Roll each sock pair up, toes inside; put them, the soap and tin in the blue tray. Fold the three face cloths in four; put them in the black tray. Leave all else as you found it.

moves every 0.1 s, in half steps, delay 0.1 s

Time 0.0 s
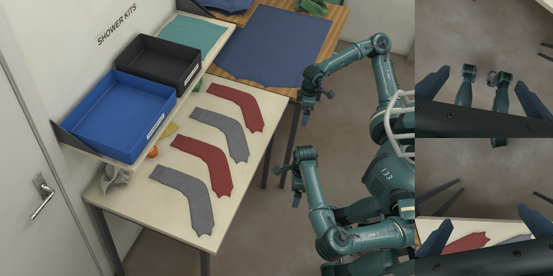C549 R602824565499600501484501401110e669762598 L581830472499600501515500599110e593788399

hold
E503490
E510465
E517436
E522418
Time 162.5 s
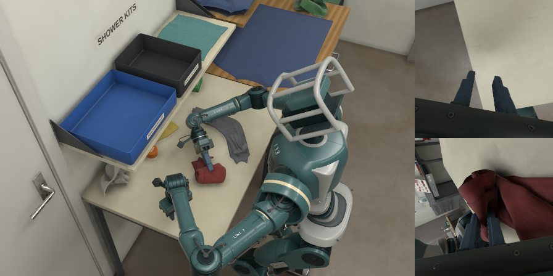C549 R505859519532555423480583552013e557822588 L472842457494600507576501565030e500785382

hold
R500502500
R500502500500500500533
R501496497
R504490494
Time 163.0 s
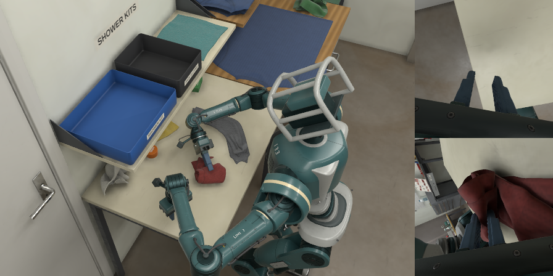C549 R505860519532555423480584551014e557823588 L472842457494600507576501565030e500785382

R503486492
R503486492
hold
hold
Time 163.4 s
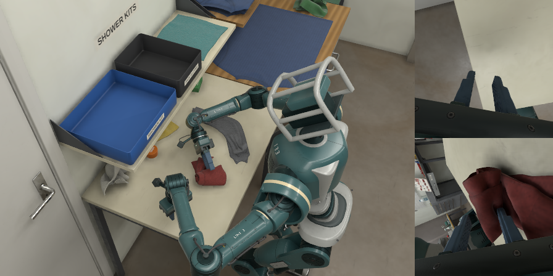C549 R505857518532555423480584551046e557822588 L473842457494600507576501565030e500785382

hold
R500500504506500504500
R497498508516500506500
R495498513525500511500
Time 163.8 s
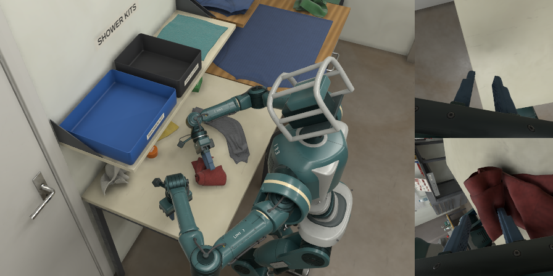C549 R505857517532555423480584551046e557821588 L472842457494600507576501565030e500785382

R493498514531500514500
R494500516535502514500
R495500513535502514500
R496500511535500514500
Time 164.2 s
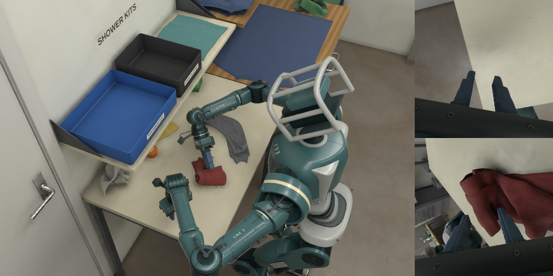C549 R504856521526574437472568568046e556815591 L473842457494600507576501565030e500785382

R496500511535500514500
R496502511535500514500
R496502511535500514500
R499502507535500514500
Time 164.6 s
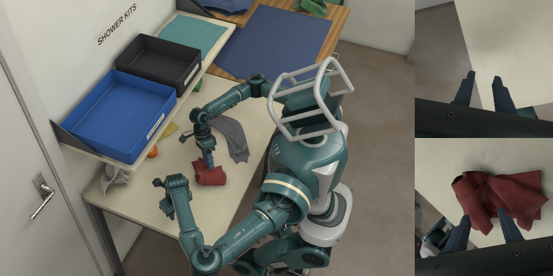C549 R503857523516590459467544583046e554808592 L472842457494600507576501565030e500785382

R499502503537500514500
R500502500537500514500
R500502500535500514500
R502502499527498511500
